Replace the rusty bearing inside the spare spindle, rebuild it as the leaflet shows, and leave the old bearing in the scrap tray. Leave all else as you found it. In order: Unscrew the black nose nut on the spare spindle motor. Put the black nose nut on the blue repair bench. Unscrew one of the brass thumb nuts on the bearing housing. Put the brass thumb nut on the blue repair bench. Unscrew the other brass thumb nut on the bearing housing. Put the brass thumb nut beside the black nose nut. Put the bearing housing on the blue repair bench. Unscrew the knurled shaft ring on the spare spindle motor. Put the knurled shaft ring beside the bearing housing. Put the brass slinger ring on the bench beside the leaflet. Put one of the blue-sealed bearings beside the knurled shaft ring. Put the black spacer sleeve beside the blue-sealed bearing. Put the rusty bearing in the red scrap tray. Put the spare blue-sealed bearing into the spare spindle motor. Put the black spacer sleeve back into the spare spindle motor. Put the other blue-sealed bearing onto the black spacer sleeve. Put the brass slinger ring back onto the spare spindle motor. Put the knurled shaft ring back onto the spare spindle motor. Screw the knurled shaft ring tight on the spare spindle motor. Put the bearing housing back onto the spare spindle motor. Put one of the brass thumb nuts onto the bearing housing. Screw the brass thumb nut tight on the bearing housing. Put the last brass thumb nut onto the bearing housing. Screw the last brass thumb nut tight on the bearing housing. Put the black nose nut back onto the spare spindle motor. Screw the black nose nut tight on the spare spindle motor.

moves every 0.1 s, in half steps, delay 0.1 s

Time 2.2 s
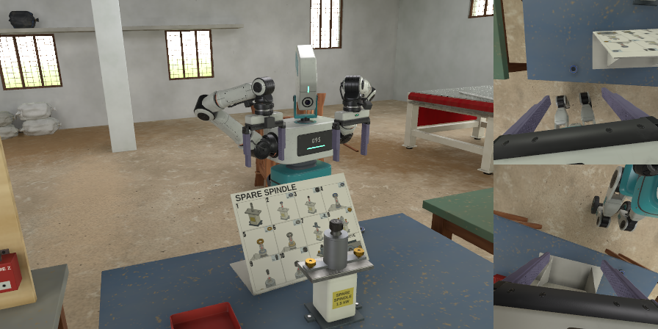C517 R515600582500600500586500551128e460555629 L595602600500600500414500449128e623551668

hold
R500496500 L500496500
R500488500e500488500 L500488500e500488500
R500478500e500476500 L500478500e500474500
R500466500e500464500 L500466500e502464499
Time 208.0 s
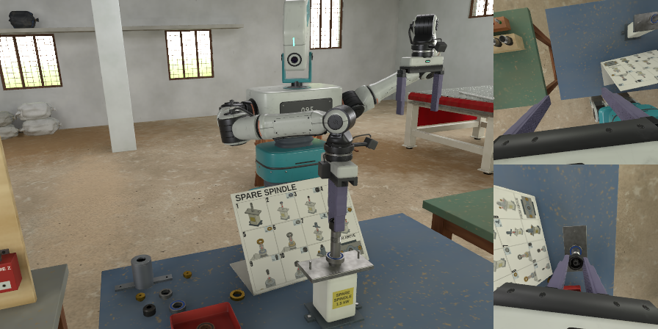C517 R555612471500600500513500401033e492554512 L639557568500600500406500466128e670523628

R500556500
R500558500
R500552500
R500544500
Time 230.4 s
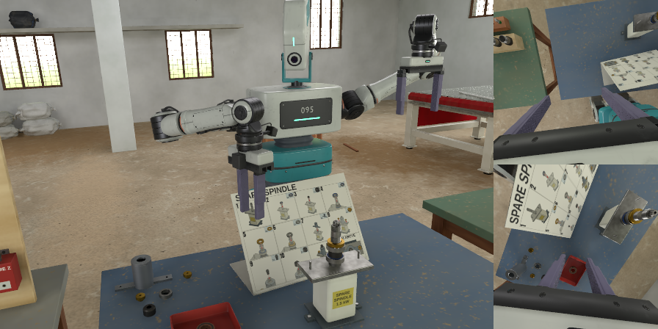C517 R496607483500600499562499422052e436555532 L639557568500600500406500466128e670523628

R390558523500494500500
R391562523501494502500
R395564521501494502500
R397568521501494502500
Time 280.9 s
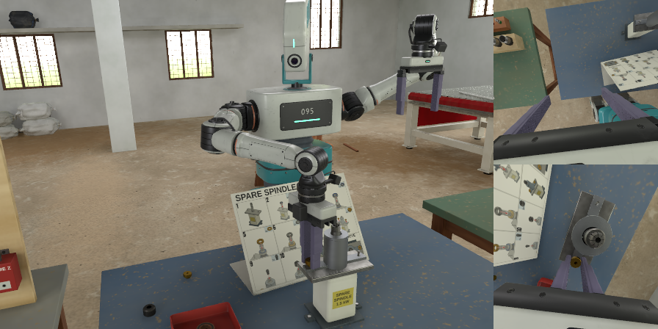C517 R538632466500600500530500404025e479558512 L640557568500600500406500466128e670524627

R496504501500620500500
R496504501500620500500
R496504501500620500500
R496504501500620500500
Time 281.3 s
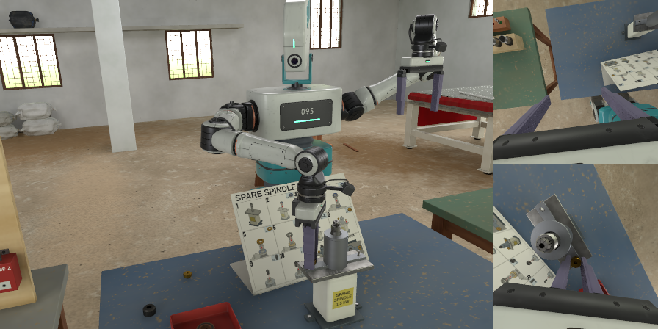C517 R538632466500600500444500417025e479559512 L640557568500600500406500466128e670524627

R496504501500620500500e500494500
R497504503500620500500
R497504503502620499500
R497504503502620499500
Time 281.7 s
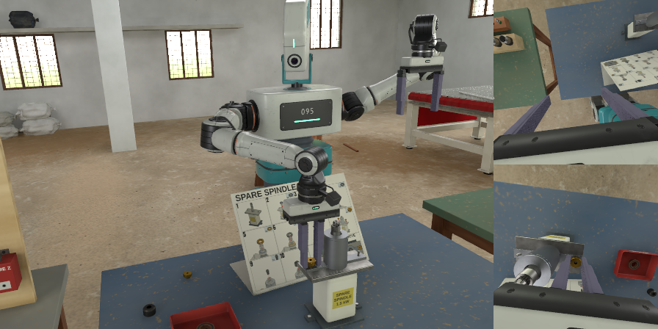C517 R538632465500600499400500492025e479558512 L640557568500600500406500466128e670524627

R499504503500620500500
R499504503500620500500
R499504503500620500500
R499504503500618500500
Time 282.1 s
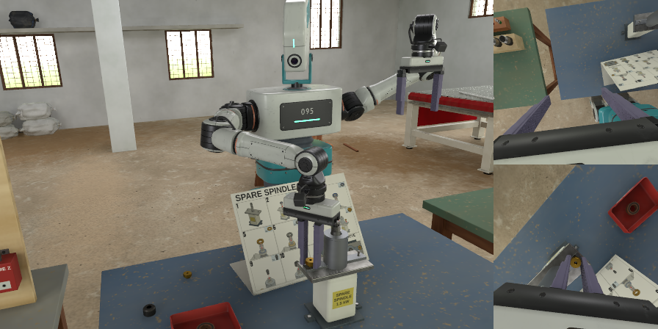C517 R538632466500600499432500573025e480557512 L639557568500600500406500466128e670524627

R499504503500610500510e500496500
R499504503500570500500
R499504503500526500500
hold
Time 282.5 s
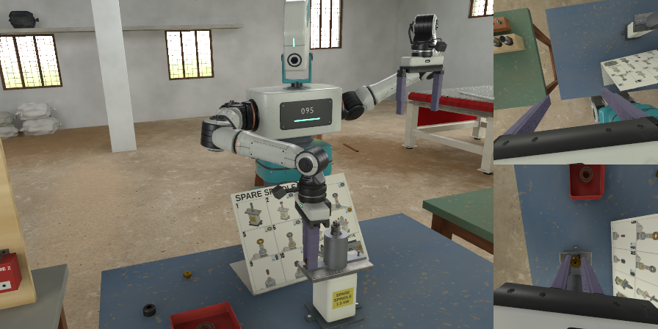C517 R538633466499600500489500599035e480557512 L639557568500600500406500466128e670524627

R502500499499492498500
R501498497499450498500
R500500500500406500500
R500500500501386502500
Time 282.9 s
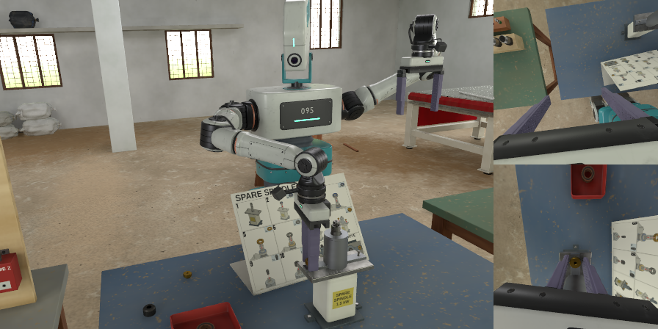C517 R538633466500600500465500593035e479557512 L639557568500600500406500466128e670524627

R500500500500382500500
R500498500500382500500
R500498500500382500500
R500500500500382500500
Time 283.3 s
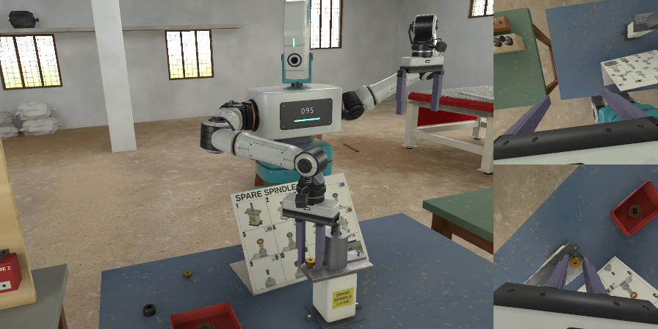C517 R538633466500600500405500531035e479558512 L639557568500600500406500466128e670524627

R500500500500382500500
R500500500500382500500
R500500500500382500500
R500500500500382500500e500494500 Le498500501
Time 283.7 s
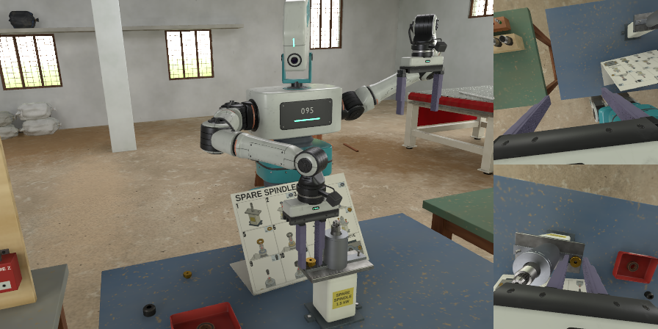C517 R538633466500600500416500446035e479559512 L639557568500600500406500466128e670524627

R500500500500382500500
R500498500500382500500
R500498500500382500500
R500500500500382500500
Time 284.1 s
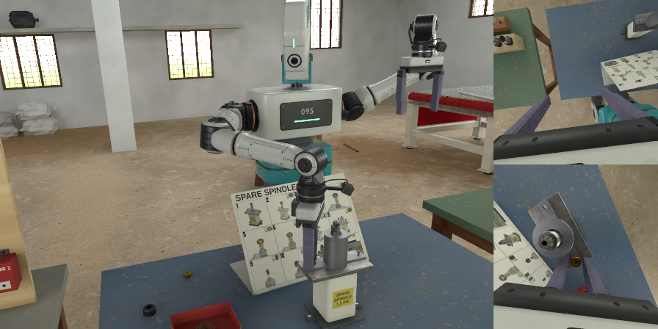C517 R538632466500600500490500401035e479558512 L639557568500600500406500466128e670524627

R500500500500382500500
R500500500501382502500
R500500500501382502500
R500500500500382500500
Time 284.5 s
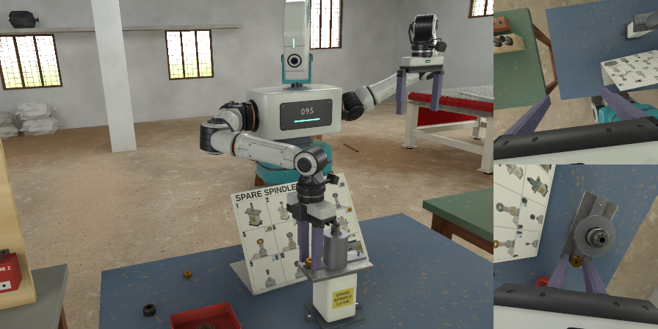C517 R538632466500600500571500430035e479559512 L639557568500600500406500466128e670524627

R500500500500382500500
R500500500500382500500
R500500500500390500466
R500500500500432500500
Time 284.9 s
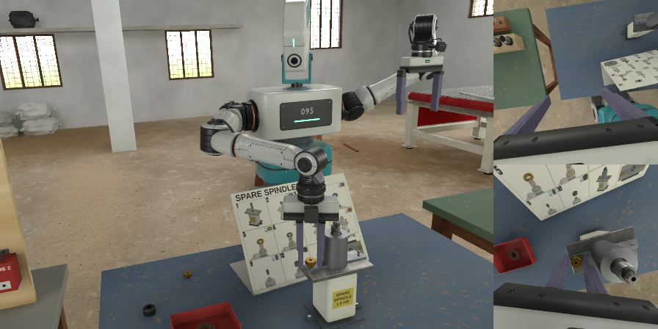C517 R538632466500600500599500511035e479560513 L639557568500600500406500466128e670524627

R500500500
hold
hold
R497500499500500500500
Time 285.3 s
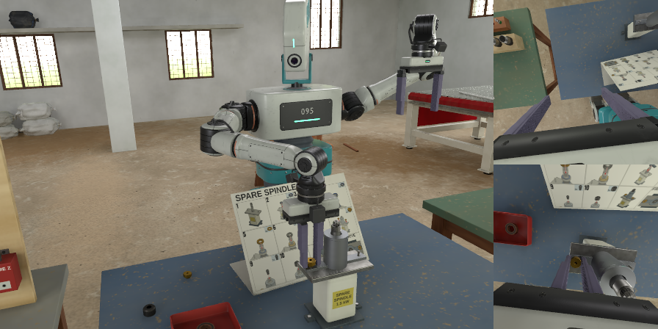C517 R538632466500600500595500530024e479560513 L640557568500600500406500466128e670524627

R497500499501508502500
R497500499501550502500
R497500499500594500500e500492500 Le500502500
R497500499498614501500
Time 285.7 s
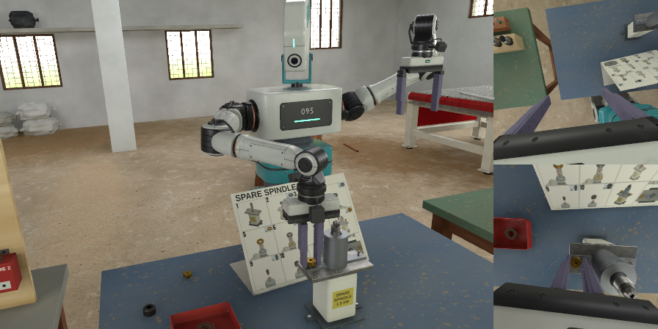C517 R538632466500600500600500505024e479559512 L640557568500600500406500466128e670524627

R497500499500620500500
R497500499500620500500
R497500499500620500500
R497500499500620500500
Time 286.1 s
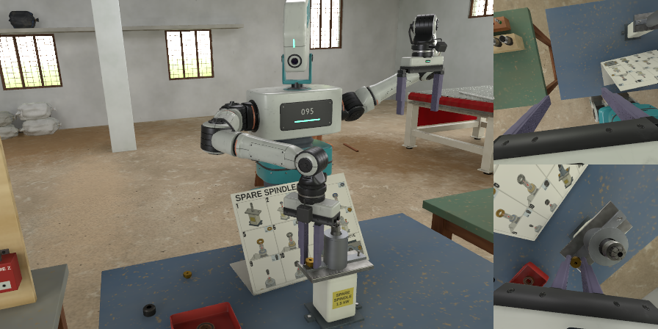C517 R538632466500600500567500426024e479559512 L640557568500600500406500466128e669524627

R496500499500620500500
R496500501500620500500
R496500501500620500500
R496500501501620502500
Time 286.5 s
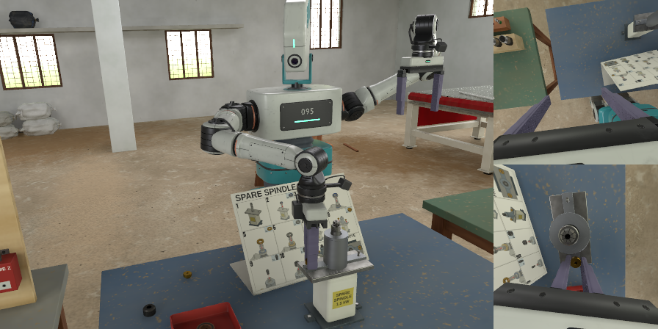C517 R538632466501600500484500401024e479559512 L640557567500600500406500466128e669524627

R496500501501620502500e501492502
R496500501500618500500
R497500503500618500500
R497500503500620500500
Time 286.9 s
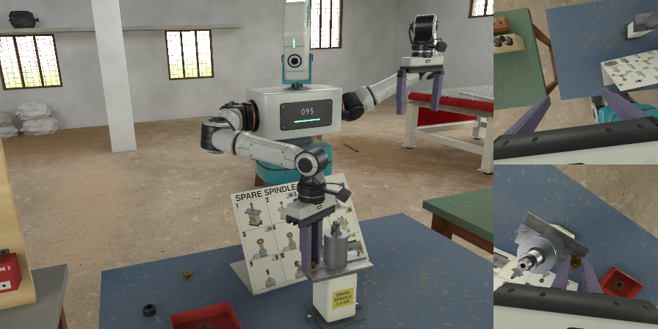C517 R538632465500600499413500451024e479558512 L640557568500600500406500466128e669524627

R497500503500620500500
R497500503502620499500
R499500503502620499500
R499500503502620499500e504494499
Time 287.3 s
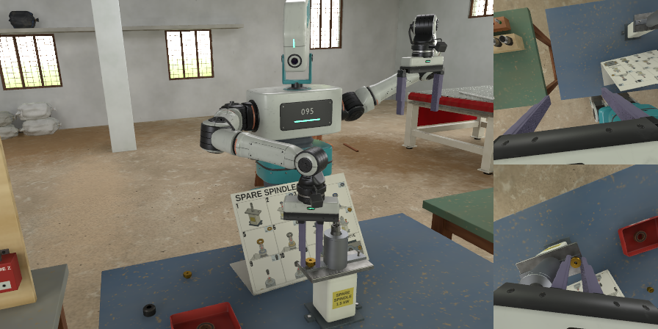C517 R538632465500600499407500538024e479558512 L640557568500600500406500466128e669524627

R499500503500618500500
R499500503500618500500
R499500503500610500500
R501500502500568500500
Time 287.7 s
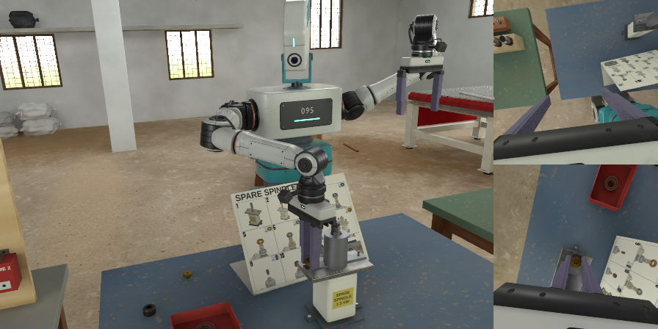C517 R538632466500600500471500596024e479557512 L640557568500600500406500466128e670523627

R501500502500524500500
hold
hold
R501500502500500500510
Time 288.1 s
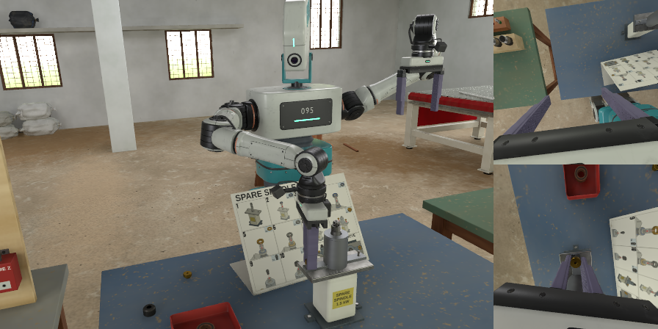C517 R538632466500600500492500600024e480557512 L639557568500600500406500466128e670523627

hold
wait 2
R500500500
hold
R499500498500492500500
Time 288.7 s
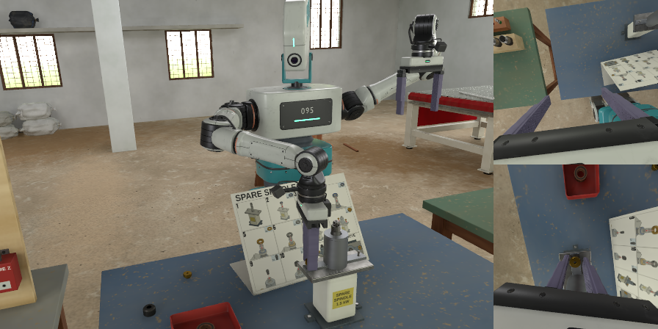C517 R538632466500600500492500600034e480557512 L639557568500600500406500466128e670523627

R500500500500450500500
R500500500500406500500
R500500500500386500500
R500500500500382500500
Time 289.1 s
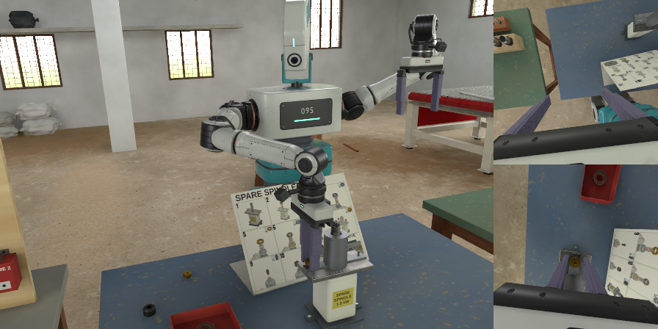C517 R538633466500600500447500585034e479558512 L639557568500600500406500466128e670523627

R500500500500380500500
R500500500500380500500
R500500500500382500500
R500500500500382500500
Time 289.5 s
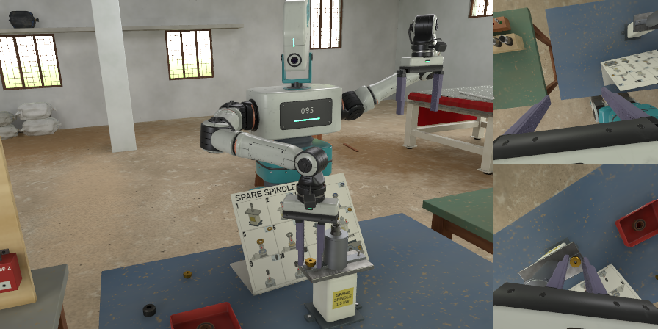C517 R538633466500600500401500511034e479558512 L639557568500600500406500466128e670523627

R500500500500382500500
R500500500500382500500e502494499 Le498500501
R500500500500382500500
R500498500500382500500
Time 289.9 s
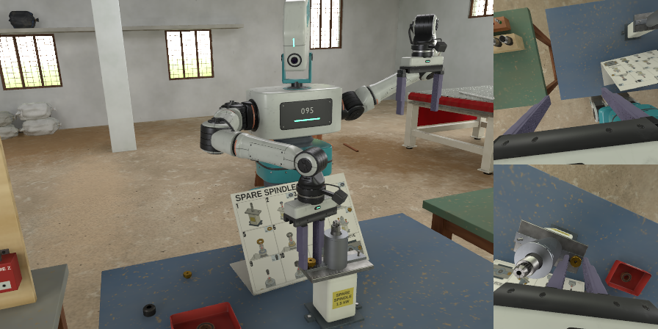C517 R538633466500600500429500429034e479558512 L639557568500600500406500466128e669523627

R500500500500382500500
R500502500500382500500
R500500500500382500500
R500500500500382500500
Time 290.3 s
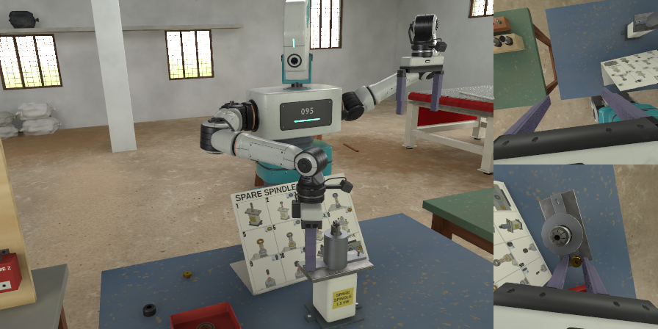C517 R538633466500600500511500401034e479559512 L639557568500600500406500466128e669523627

R500500500500382500500
R500500500501382502500
R499500498501380502500
R500500500500380500500
